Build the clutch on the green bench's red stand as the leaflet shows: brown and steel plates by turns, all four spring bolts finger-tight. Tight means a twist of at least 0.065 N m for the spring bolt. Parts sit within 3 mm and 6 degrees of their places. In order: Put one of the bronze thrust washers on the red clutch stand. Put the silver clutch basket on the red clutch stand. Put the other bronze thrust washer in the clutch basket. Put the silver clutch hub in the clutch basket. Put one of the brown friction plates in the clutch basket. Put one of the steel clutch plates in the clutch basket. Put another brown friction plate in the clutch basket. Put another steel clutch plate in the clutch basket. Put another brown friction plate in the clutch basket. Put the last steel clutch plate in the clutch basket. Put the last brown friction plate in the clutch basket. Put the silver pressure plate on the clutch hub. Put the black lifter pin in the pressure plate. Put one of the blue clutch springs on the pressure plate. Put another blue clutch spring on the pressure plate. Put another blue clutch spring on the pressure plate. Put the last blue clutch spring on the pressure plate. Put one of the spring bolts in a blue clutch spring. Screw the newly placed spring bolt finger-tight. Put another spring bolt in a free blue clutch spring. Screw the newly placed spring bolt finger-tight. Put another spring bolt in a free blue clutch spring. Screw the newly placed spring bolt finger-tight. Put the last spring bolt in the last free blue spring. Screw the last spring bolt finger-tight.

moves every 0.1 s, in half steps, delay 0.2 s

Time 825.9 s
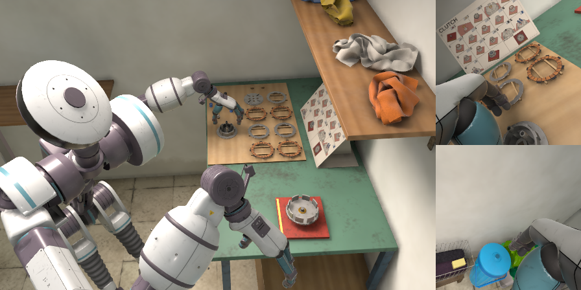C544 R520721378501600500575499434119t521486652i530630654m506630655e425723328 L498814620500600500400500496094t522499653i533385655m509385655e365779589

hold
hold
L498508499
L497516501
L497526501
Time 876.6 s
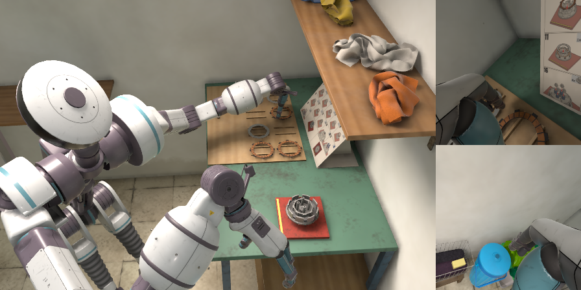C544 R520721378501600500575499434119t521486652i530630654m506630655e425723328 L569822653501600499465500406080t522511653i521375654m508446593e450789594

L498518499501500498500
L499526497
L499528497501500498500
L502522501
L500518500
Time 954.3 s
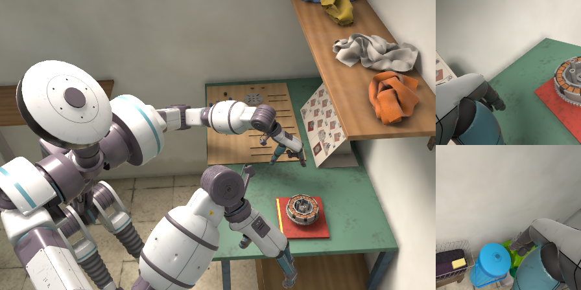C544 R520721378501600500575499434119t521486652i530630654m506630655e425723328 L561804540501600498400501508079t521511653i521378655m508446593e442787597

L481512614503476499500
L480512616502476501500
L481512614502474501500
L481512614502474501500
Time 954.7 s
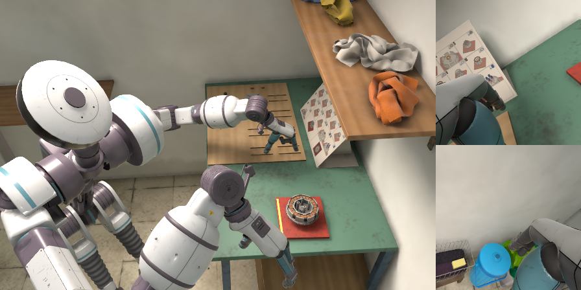C544 R520721378501600500575499434119t521486652i530630654m506630655e425723328 L557807563501600498400501491079t521511653i521378655m508446593e428789598

L479514613502474501500
L480512616502474501500
L481514614502474501500
L482512612503474499500
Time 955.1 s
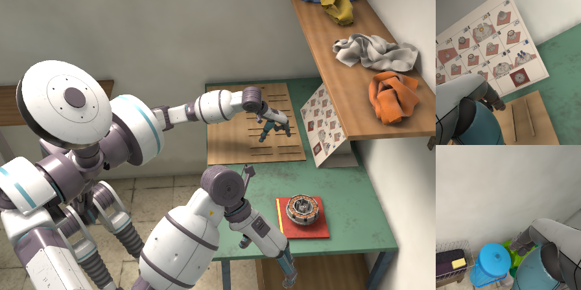C544 R520721378501600500575499434119t521486652i530630654m506630655e425723328 L553810587500600498404500474079t521511653i521378655m508446593e420790598

L479514613503474499500
L479512613502476501500
L481512614502476501500
L481512614502476501500
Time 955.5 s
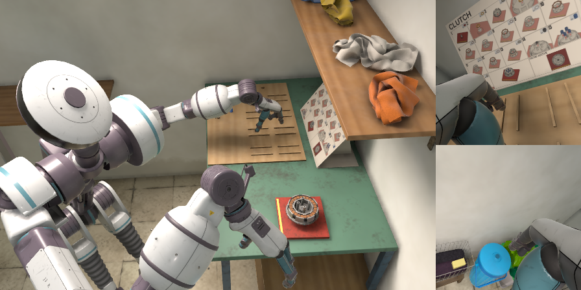C544 R520721378501600500575499434119t521486652i530630654m506630655e425723328 L549812610501600498410500456079t521511653i521378655m508446593e414790597

L481514614503478499500
L482512612503480499500
L482512612504480500500
L481512614502480501500
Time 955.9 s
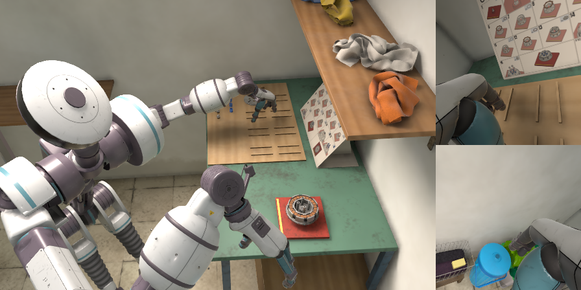C544 R520721378501600500575499434119t521486652i530630654m506630655e425723328 L545815634501600498418500443079t521511653i521378655m508446593e413789598

L481512614502480501500
L482512612503482499500
L484512604503486499500e516478517
L486510596503490499500
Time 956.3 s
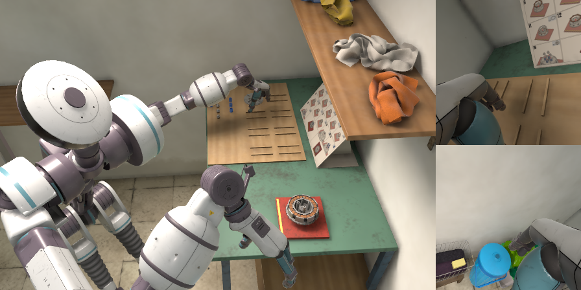C544 R520721378501600500575499434119t521486652i530630654m506630655e425723328 L541817657500600498427499432079t521511653i521378655m508446593e415786600

L488508584503494499500
L490506574
L492506559
L494506546
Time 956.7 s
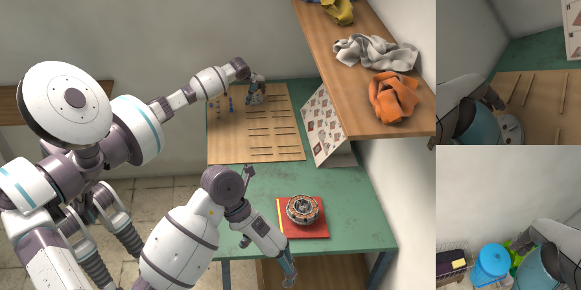C544 R520721378501600500575499434119t521486652i530630654m506630655e425724328 L537819676500600499431499427079t521511653i521378655m508446593e419782603

L498504530
L499502520
L499502511
hold
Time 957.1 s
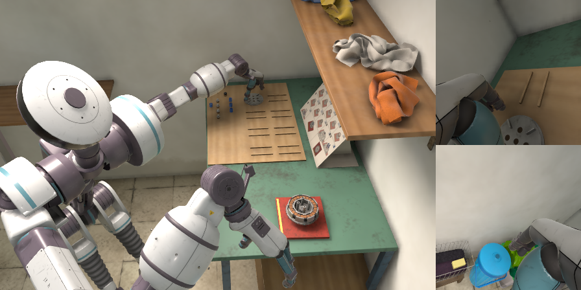C544 R520721378501600500575499434119t521486652i530630654m506630655e425723328 L536820685501600499431500427079t521511653i521378655m508446593e422779605

hold
hold
hold
L498508499
L496516498
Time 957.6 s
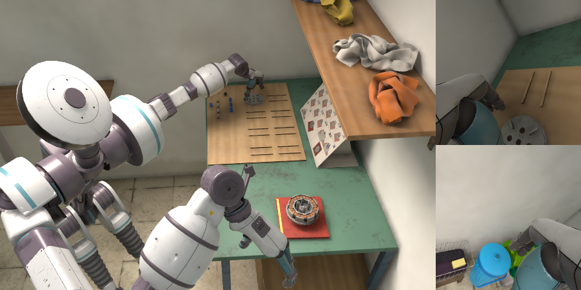C544 R520721378501600500575499434119t521486652i530630654m506630655e425723328 L536820686501600500431500427079t521511653i521378655m508446593e422779605

L496524498
L498526499
L500522500
L500516500
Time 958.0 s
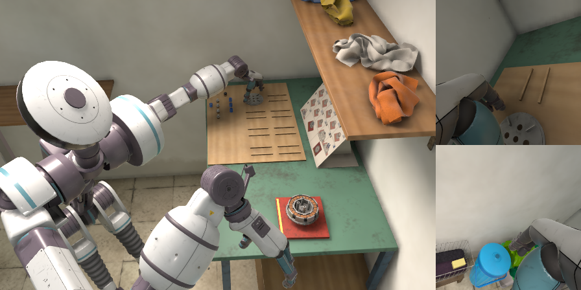C544 R520721378501600500575499434119t521486652i530630654m506630655e425723328 L536824686501600500431500427079t521511653i521378655m508446593e422780605

L500510500
hold
L500502500
Lt500496501i500499500
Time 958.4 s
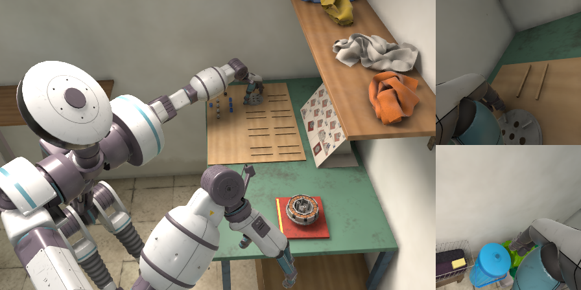C544 R520721378501600500575499434119t521486652i530630654m506630655e425723328 L536827686501600500431500427079t521511653i521378655m508446593e422781604

Lt500493501i500503500
Lt500490501i500507500
Lt500490500i500509500
Lt500490499i500509499
Lt500491499i500508499
Lt501500500i500499500m500500499
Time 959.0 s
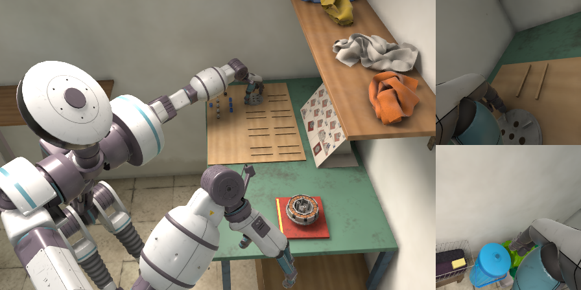C544 R520721378501600500575499434119t521486652i530630654m506630655e425723328 L536827686501600500431500427063t521499654i521387655m508446593e422781604

L500500500t500497501i500503501m500500497
Lt500493502i501508502m500501496
Lt500492501i501509501m500500496
Lt500490500i501510500m500500496
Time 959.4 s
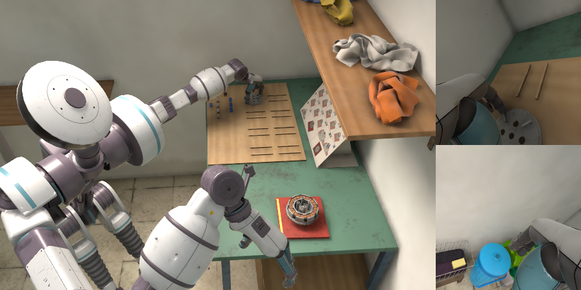C544 R520721378501600500575499434119t521486652i530630654m506630655e425723328 L536827686501600500431500427061t521498653i521387655m508446592e422781604

Lm500500496
Lm500500496
L500498500m500500496
L500494500m500500496
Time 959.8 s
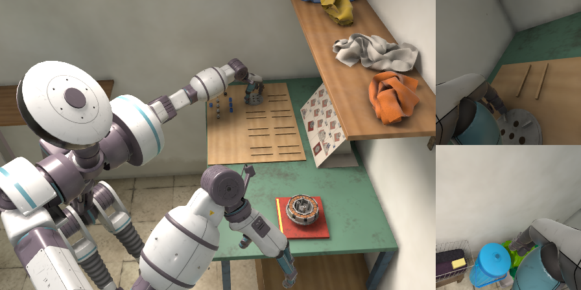C544 R520721378501600500575499434119t521486652i530630654m506630655e425723328 L536827686501600500431500427059t521497653i522389655m509446586e422781604

L500492500
L500490500m500500497
L500482500
L500472500m500499498
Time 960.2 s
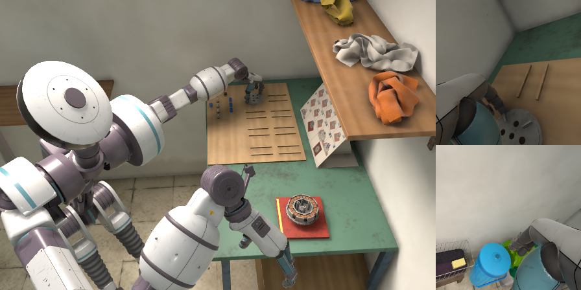C544 R520721378501600500575499434119t521486652i530630654m506630655e425723328 L536826686501600500431500427058t521497653i522389655m509446582e422781604

L500456500
L500450500
L501464498
L500486500
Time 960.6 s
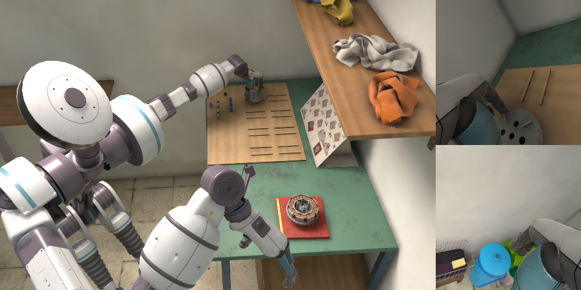C544 R520721378501600500575499434119t521486652i530630654m506630655e425723328 L535820686501600500431500427059t521497653i522389655m509445579e421779605

hold
hold
L501498489
L504496475
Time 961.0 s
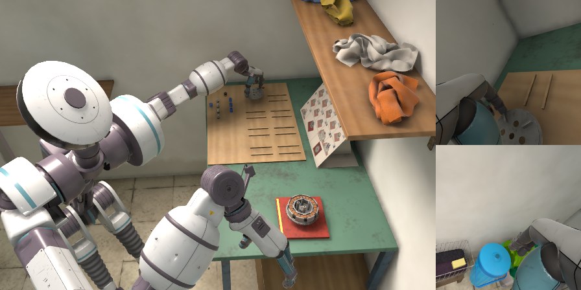C544 R520721378501600500575499434119t521486652i530630654m506630655e425723328 L536817686501600500431500427059t521497653i522389655m509445579e421778606

L508494455500502500500
L510492438500506500500
L514490417500512500500
L517490403500516500500
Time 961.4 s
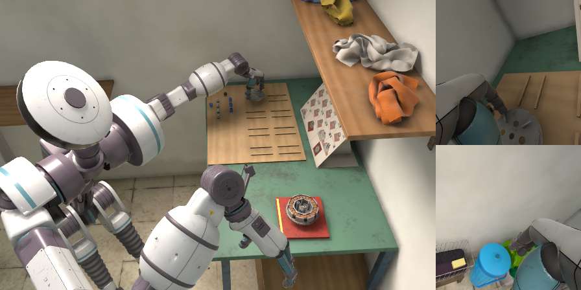C544 R520721378501600500575499434119t521486652i530630654m506630655e425723328 L537816680501600500431500428059t521497653i522389655m509445579e420779605

L520488393498520499500
L520488389498524499500
L519488390497526501500
L521488391497526501500
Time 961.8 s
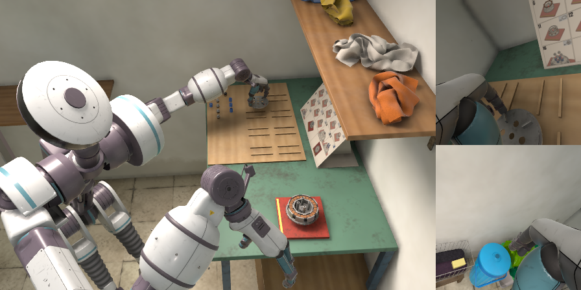C544 R520721378501600500575499434119t521486652i530630654m506630655e425723328 L540814660501600501423501437059t521497653i522389655m509445579e415783602

L522488390497528501500
L520490389498530499500
L520488389498530499500
L520488389497532501500
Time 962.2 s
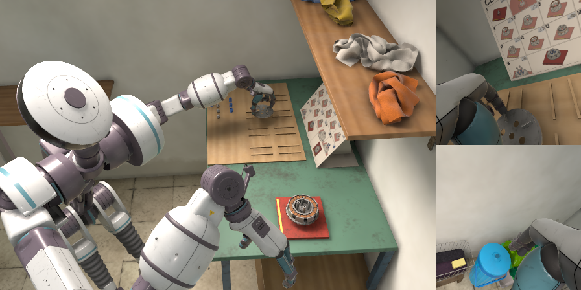C544 R520721378501600500575499434119t521486652i530630654m506630655e425723328 L544811637501600501412501452059t521497653i522389655m509445579e412785601

L522488390497532501500
L522488390497534501500
L520488389497534501500
L520486389499534502500
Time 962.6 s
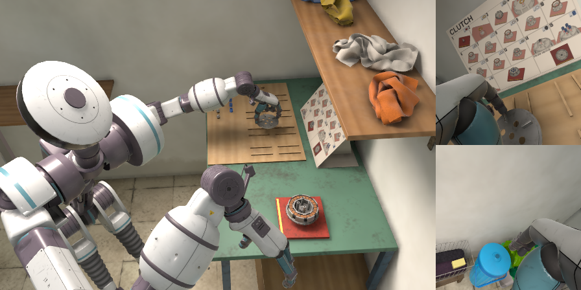C544 R520721378501600500575499434119t521486652i530630654m506630655e425723328 L548809615501600501404501472059t521497653i522389655m509445579e412786600

L520488389498534499500
L522488390498534499500
L522488390497534501500
L520488389497534501500
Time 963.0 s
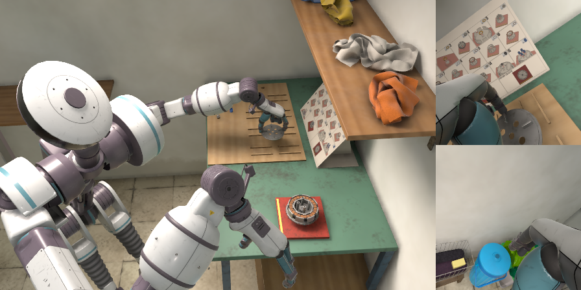C544 R520721378501600500575499434119t521486652i530630654m506630655e425723328 L552807592501600501400501496059t521497653i522389655m509445579e415785601

L520488389498536499500
L520488389498534499500
L522486390499534502500
L522488390499532502500
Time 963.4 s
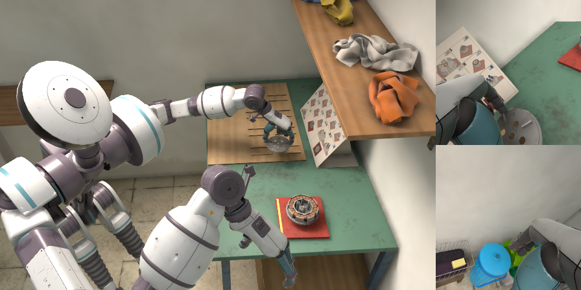C544 R520721378501600500575499434119t521486652i530630654m506630655e425723328 L555805569502600501402501520059t521497653i522389655m509445579e422784602

L522488390498532499500
L520488389498530499500
L520486389498530499500e572476501
L521486387497528501500
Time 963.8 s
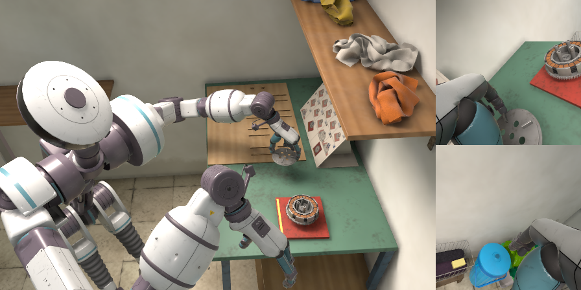C544 R520721378501600500575499434119t521486652i530630654m506630655e425723328 L559802547501600501409501541059t521497653i522389655m509445579e434781603

L520488389497528501500
L520488389498526499500
L522490390498524499500
L521492391498520499500t501491501m500499499
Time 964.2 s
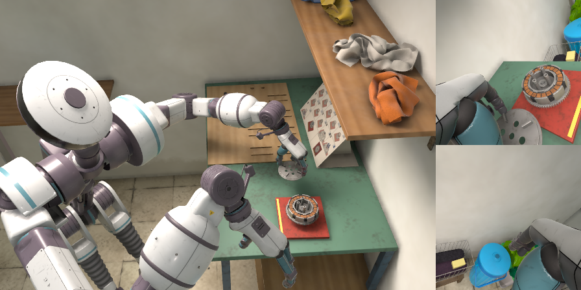C544 R520721378501600500575499434119t521486652i530630654m506630655e425723328 L563800524501600500419501558059t521497653i522389655m509445579e450776603

L519494399498518499500
L517498407498514499500
L515500420
L513504432
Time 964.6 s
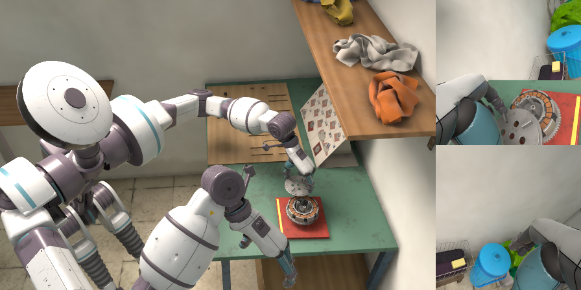C544 R520721378501600500575499434119t521486652i530630654m506630655e425723328 L567799503501600501428501569060t522497654i522389655m509444579e467769600

L510508447
L507512461
L505514478e516486495
L503514490e508490497
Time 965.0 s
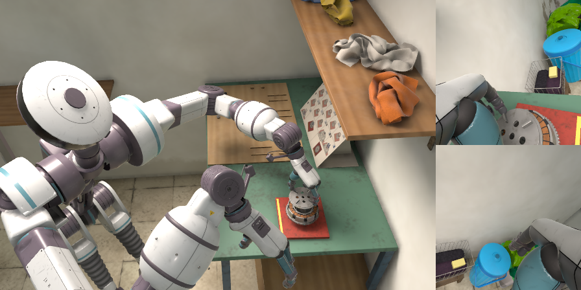C544 R520721378501600500575499434119t521486652i530630654m506630655e425723328 L569800490501600500429501570060t522497654i522389655m509444578e479764597

Le500498500
hold
hold
hold
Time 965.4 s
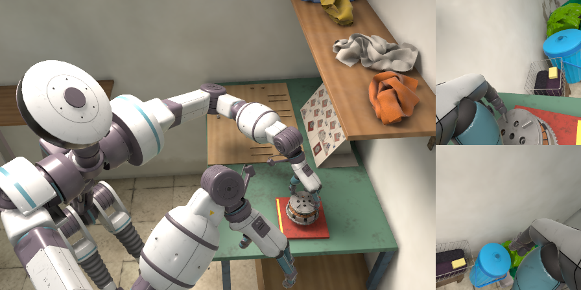C544 R520721378501600500575499434119t521486652i530630654m506630655e425723328 L570802488501600500429501570060t522497654i522389655m509444578e481762596

hold
L500502500
L500504500
L500504500
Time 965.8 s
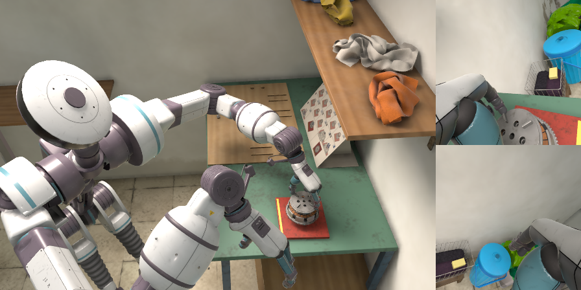C544 R520721378501600500575499434119t521486652i530630654m506630655e425723328 L570802488501600500429501570060t522497654i522389655m509444578e481762596

L500504500
L500504500
L500504500
L500506500
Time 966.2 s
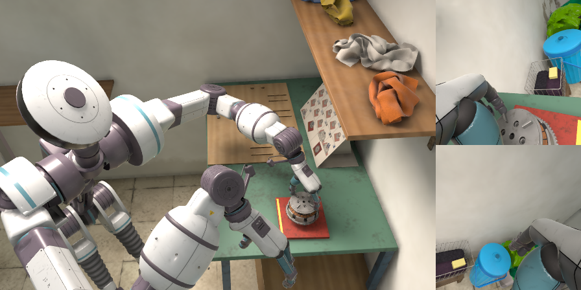C544 R520721378501600500575499434119t521486652i530630654m506630655e425723328 L570803488502600500429501570060t522497654i522389655m509444578e481762596

L500510500
L498514499
L500494500
hold
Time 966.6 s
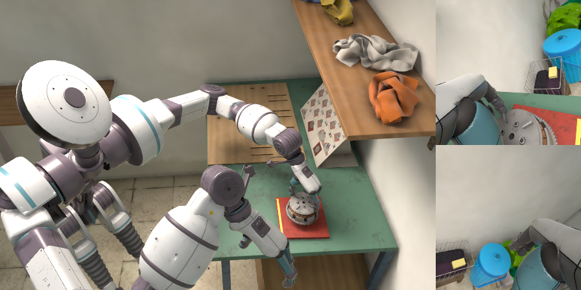C544 R520721378501600500575499434119t521486652i530630654m506630655e425723328 L570805488501600500429501570060t522497654i522389655m509444578e480762596

hold
hold
hold
hold
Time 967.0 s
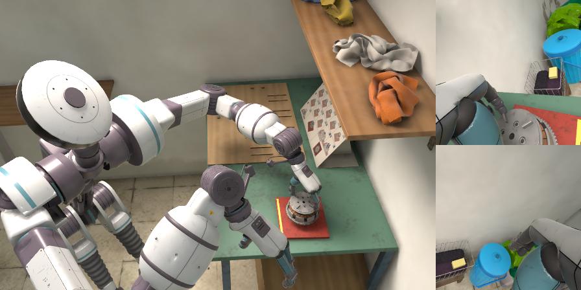C544 R520721378501600500575499434119t521486652i530630654m506630655e425723328 L570804488502600500429501570060t522497654i522389655m509444578e480762596

L501498498503502499500
L501496498505502498500
L501496498505502498500
hold
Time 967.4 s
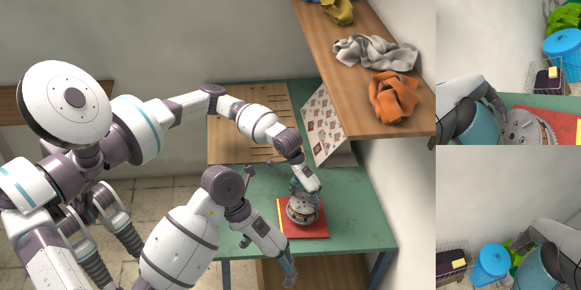C544 R520721378501600500575499434119t521486652i530630654m506630655e425723328 L570804488502600501429501571060t522497654i522389655m509444578e481762596

hold
hold
L500500500
hold
L500502500
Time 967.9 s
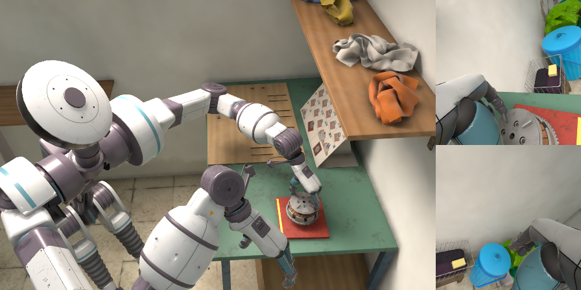C544 R520721378501600500575499434119t521486652i530630654m506630655e425723328 L570803488502600503430500571060t522497654i522389655m509444578e482761596

L500504500
L500506500
L500506500
L500508500
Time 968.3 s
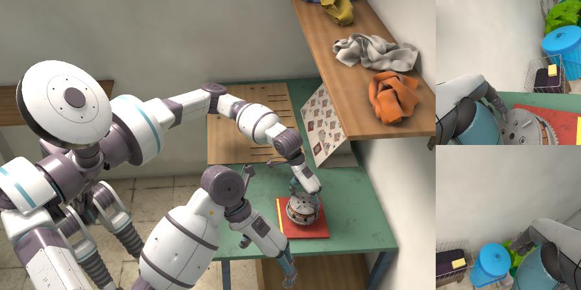C544 R520721378501600500575499434119t521486652i530630654m506630655e425723328 L570804488502600503430500571060t522497654i522389655m509444578e482761596

L500510500
L500512500
L500512500
L500512500
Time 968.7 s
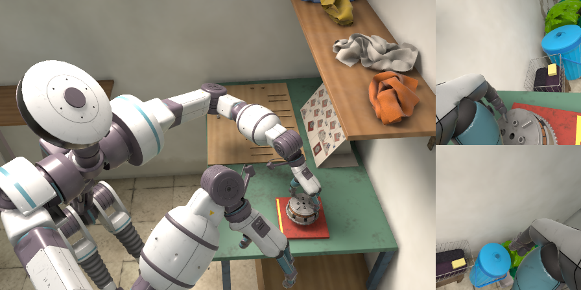C544 R520721378501600500575499434119t521486652i530630654m506630655e425723328 L570806488502600503430500571060t522497654i522389655m509444578e482761596

L500512500
L500510500
L500508500
L500506500
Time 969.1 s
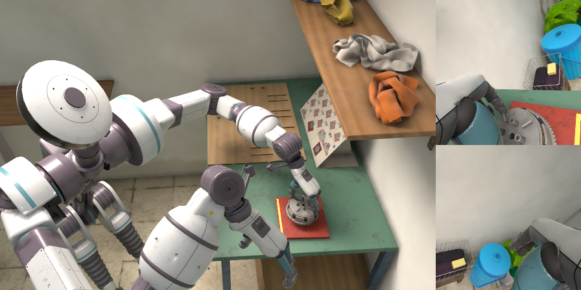C544 R520721378501600500575499434119t521486652i530630654m506630655e425723328 L570809488502600502430500571060t522497654i522389655m509444578e481762596

L500504500
L500504500
hold
L500500500
hold
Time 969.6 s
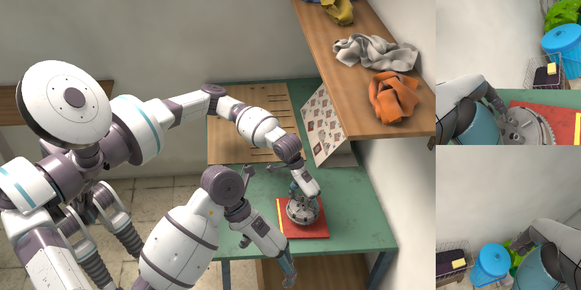C544 R520721378501600500575499434119t521486652i530630654m506630655e425723328 L570809488503600502430500571060t522497654i522389655m509444578e481762596

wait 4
L500502500t499493501i500507501
Lt500498500i500502500
Lt500501500i500499500
hold
L500500500t500501500i500499500
L500498500t500501500
L500492500t500503500i500497500
L500484500t500505500i500493500m500501504
L500472500t500504500m500502508
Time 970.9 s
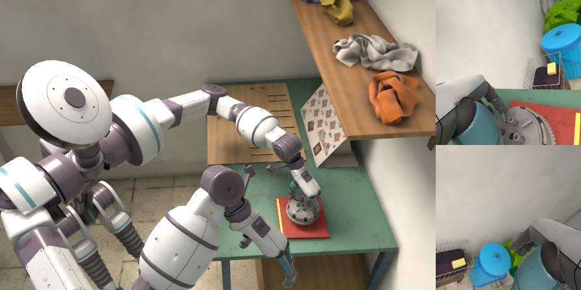C544 R520721378501600500575499434119t521486652i530630654m506630655e425723328 L570809488502600502430500571063t521499653i521387655m509444578e481762596

L503466499t500501500m500502509
L501462498m500501509
L500464500m500499506
L500476500m500499504
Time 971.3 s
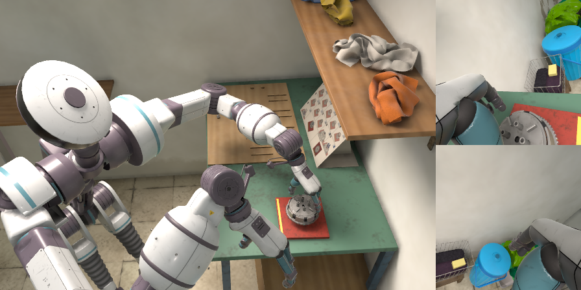C544 R520721378501600500575499434119t521486652i530630654m506630655e425723328 L570804488503600502430500571070t521503653i521380655m509446587e482761596

L500490500m500499502
Lt500501500
Lm500500501
L499500502t500499500i500502500
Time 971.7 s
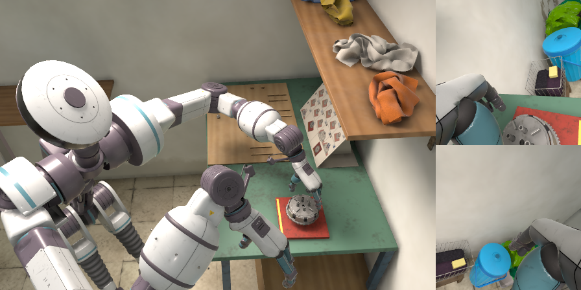C544 R520721378501600500575499434119t521486652i530630654m506630655e425723328 L570800488502600502430500571069t521503654i521380655m508445592e482760596

L497500510t500495500i500505500
L492502523t500492500i500508500
L484504544500498500500t500490500i500510500
L477506560500496500500t500490500i500511500
L472506580500492500500t500490500i500511500
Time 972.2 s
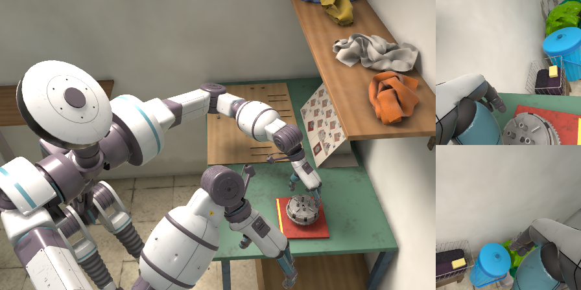C544 R520721378501600500575499434119t521486652i530630654m506630655e425723328 L569800490503600502430500571063t521499654i521385655m508446593e480761597

L466508595500488500500t500490500i500511500
L461508604502486501500t500491500i500511500
L462510607501484503500t500491500i501511500
L463510605501482503500t500491500i501511500
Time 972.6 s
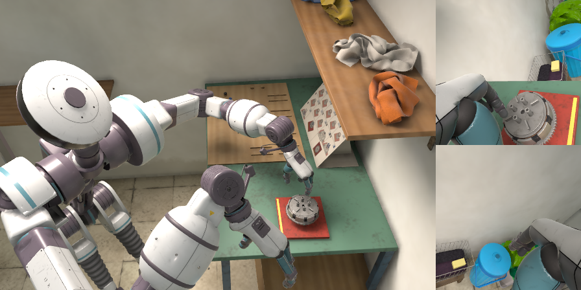C544 R520721378501600500575499434119t521486652i530630654m506630655e425723328 L564801505503600502426501567044t522487654i521399655m508446593e465771600

L462512607502480501500t500491500i501511500
L462510607502478501500t500490500i500505500
L460510606502478501500t500499500i500501500
L461512604500478500500t500497499i500505499m500500499
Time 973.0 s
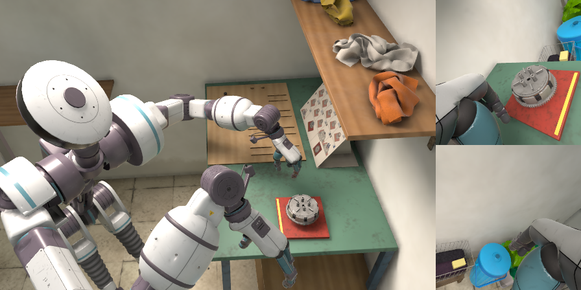C544 R520721378501600500575499434119t521486652i530630654m506630655e425723328 L556803526502600502418501558026t522476654i522413655m509446593e444778603

L463512605500478500500i500502500m500500501
L462512607502476501500t500499500i500499500m500500501
L462510607502476501500t500496500i500502500m500500499
L463510605500476500500t500500501i500501500m500500499
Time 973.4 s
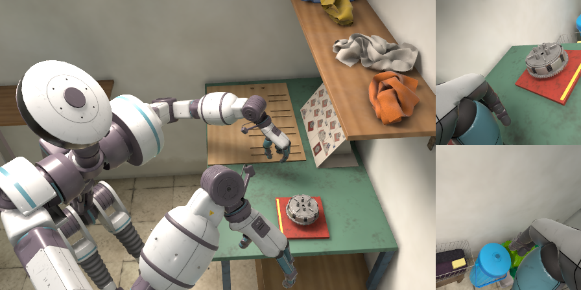C544 R520721378501600500575499434119t521486652i530630654m506630655e425723328 L548805548502600501410501544019t522471653i523417654m509446592e424782603

L463510605500476500500t500497500i500501500m500500499
L461512604501474503500t500496499i500503499
L460512606501474503500t500498500i500499500m500500501
L462512607500474500500
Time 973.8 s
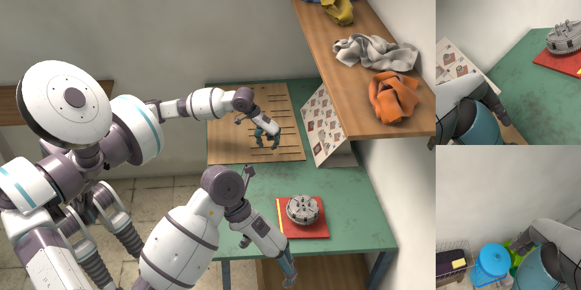C544 R520721378501600500575499434119t521486652i530630654m506630655e425723328 L541807570502600501404502529017t522469654i523417655m509446592e409783602

L462512607500474500500
L461510604502474501500
L463510605502474501500
L463510605502476501500
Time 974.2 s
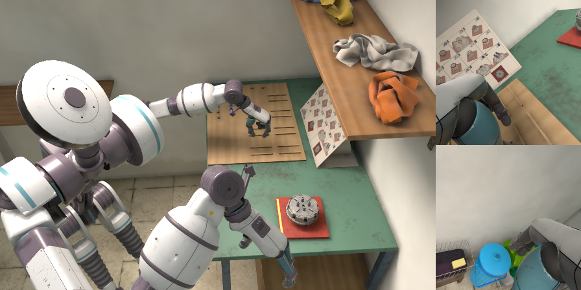C544 R520721378501600500575499434119t521486652i530630654m506630655e425723328 L533809591501600500401501510016t522467653i523417655m509446593e397783599

L463512605500476500500
L460512606501476498500
L460512606502474501500
L461510604502476501500
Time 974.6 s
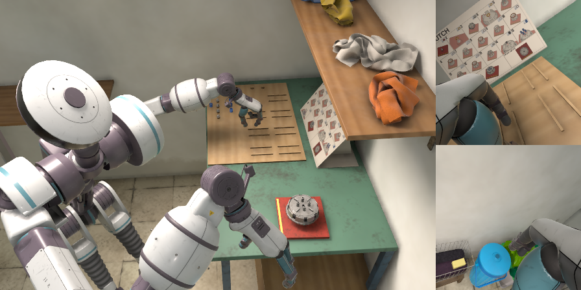C544 R520721378501600500575499434119t521486652i530630654m506630655e425723328 L525811613500600500400500493016t522467654i523417655m509446593e390782598

L464510603500476500500
L463510605501478498500
L463510605502478501500
L461510604502478501500
